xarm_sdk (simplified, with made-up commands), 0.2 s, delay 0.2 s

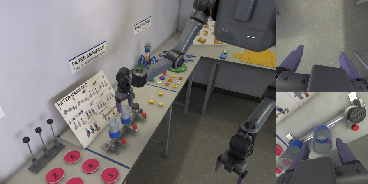R 577 -313 178, 0 -1 -100, -100 -3 0, 71. L 438 275 61, 0 0 -100, 0 -100 0, 94. Base. Camera 1116 437 904, -54 -63 -56, -76 65 0
right.set_servo_cartesian([576.5, -312.8, 178.4, 179.8, -0.5, -88.4])
right.set_gripper_position(641)
left.set_servo_cartesian([437.6, 274.6, 61.2, 180.0, 0.0, 0.0])
left.set_gripper_position(850)
base.move(0.0, 0.0, 0.0)

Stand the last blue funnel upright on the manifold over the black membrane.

right.set_servo_cartesian([560.3, -332.3, 197.5, 181.2, -2.0, -75.7])
left.set_servo_cartesian([437.6, 274.7, 61.2, 180.0, 0.0, 0.0])
base.move(0.1, 0.0, 0.0)
